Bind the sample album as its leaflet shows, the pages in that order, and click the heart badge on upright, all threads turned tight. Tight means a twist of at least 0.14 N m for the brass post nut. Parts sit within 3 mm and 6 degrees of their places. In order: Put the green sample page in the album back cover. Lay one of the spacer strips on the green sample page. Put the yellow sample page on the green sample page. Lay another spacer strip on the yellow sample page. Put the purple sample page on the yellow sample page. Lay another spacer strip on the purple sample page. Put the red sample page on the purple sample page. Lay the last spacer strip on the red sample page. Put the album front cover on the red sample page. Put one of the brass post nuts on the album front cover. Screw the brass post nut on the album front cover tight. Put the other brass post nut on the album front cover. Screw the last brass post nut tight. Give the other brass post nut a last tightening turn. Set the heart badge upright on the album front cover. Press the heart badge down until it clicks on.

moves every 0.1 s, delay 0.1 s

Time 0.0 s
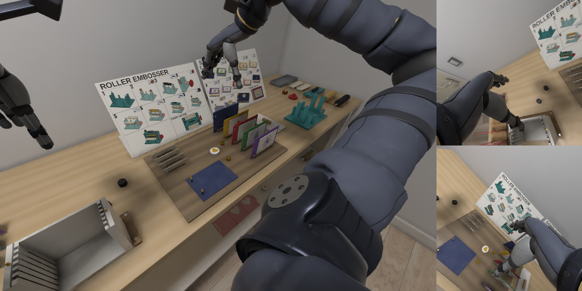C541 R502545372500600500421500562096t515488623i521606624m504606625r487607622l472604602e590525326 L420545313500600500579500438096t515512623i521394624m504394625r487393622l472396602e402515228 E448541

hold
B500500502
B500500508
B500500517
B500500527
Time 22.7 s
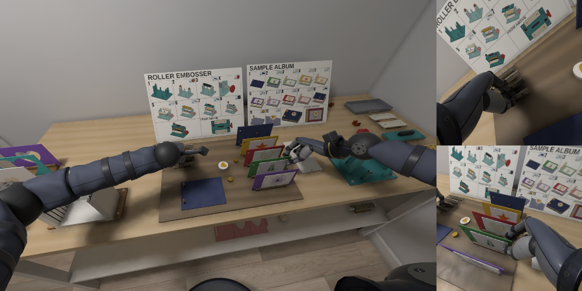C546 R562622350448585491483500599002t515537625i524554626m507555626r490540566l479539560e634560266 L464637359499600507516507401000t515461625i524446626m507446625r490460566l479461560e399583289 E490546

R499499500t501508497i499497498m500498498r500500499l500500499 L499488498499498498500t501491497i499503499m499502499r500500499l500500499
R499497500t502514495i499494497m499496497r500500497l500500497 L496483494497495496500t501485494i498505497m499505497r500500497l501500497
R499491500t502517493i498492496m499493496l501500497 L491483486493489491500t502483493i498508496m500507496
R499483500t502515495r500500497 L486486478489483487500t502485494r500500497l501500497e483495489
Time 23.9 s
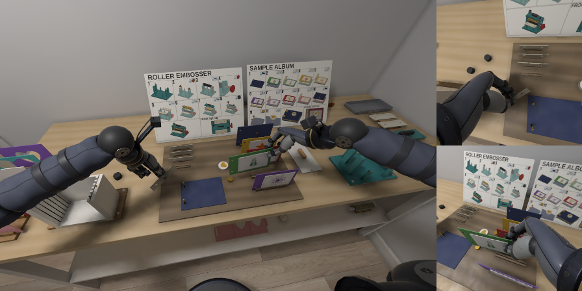C546 R537607346448585491483500599000t515539624i524553626m506554625r491541558l479540553e628574277 L451622332554583485560450438000t515458624i524446625m507446625r490460558l479461553e379582270 E490546

R455490494491502498500r499501499l500501499 L495497490495493494500
R462490496483502495500
R469493498477502493500 Lr499498499l500499499
R475497499473503491500i497491496r500501499
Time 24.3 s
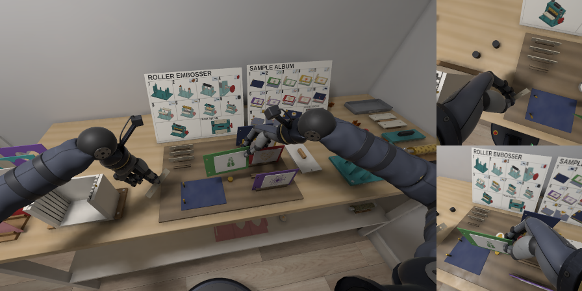C546 R519603343451584478486518597000t515539624i524553626m506554625r490541557l478542552e612584296 L450621328561578486562442447000t515458624i524446625m507446625r490459557l478460552e377581267 E490546

R482505499471503491500
R486512500471503491500
R489516500471503491500 L500500500
R489517501471504491500
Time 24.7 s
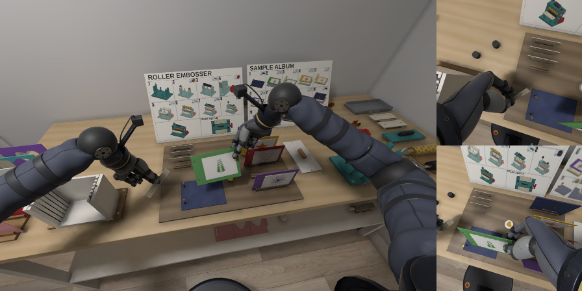C546 R512606342460573445496558581000t515539624i524553625m506554625r490542556l478542551e596585310 L450621328561578486561442446000t515458624i524446625m507446625r490457556l478459551e377581267 E490546

R489518501471504491500m500494498r500501500e467499519
R489518500471503491500e471491518
R489517500472503491500e473483518
R489518500472504491500e471483517
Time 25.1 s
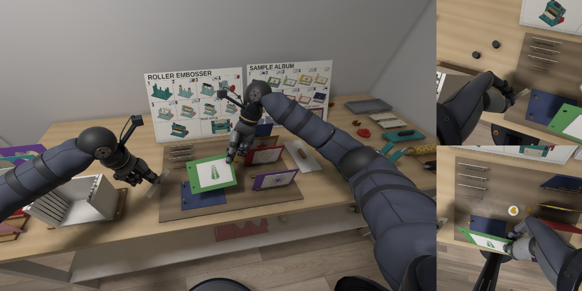C546 R507612341464548420509587549000t515539624i524553625m507554625r490543556l478542551e583582318 L450621329561578485561442446000t515458624i524446625m507446625r490457556l478459551e377581267 E490546

R488519499474504492500e468487515
R487519499477503493500e465494511
R487516499482502494500e467499507
R488513498487502496500e473503504
